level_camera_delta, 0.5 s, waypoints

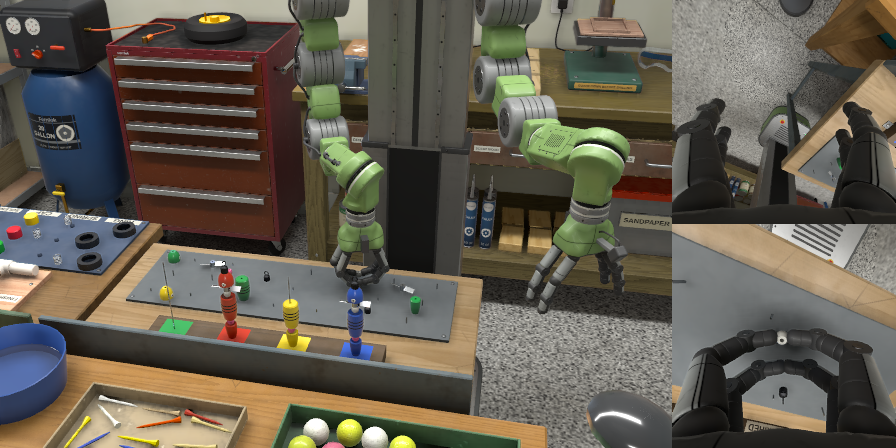R 32 855 1241, 0 100 0, 99 0 16, 7, tips 19 -13 130, 18 10 130, -18 6 130, -18 -6 130. L 393 709 986, 0 100 0, -95 1 -31, 126, tips 18 74 147, 18 -74 147, -18 -74 147, -18 74 147. Base. Camera 871, -1 50 87, 100 2 0

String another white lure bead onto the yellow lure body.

R431353376500500500493t500506497i500491495m500493497r500507497 L500500500 B500500500
